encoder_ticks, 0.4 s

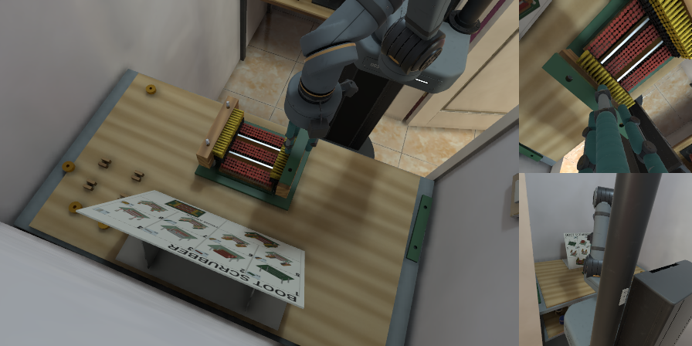R joints -7 38 14 111 -19 65 -48, 481 -143 164, -2 -1 -100, 0 -100 1, 41. Torso joints 758. Base. Camera 886 -119 838, -40 -11 -91, -37 93 5
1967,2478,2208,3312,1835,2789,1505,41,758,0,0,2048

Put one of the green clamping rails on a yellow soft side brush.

1958,2487,2220,3336,1849,2743,1520,31,758,0,0,2048
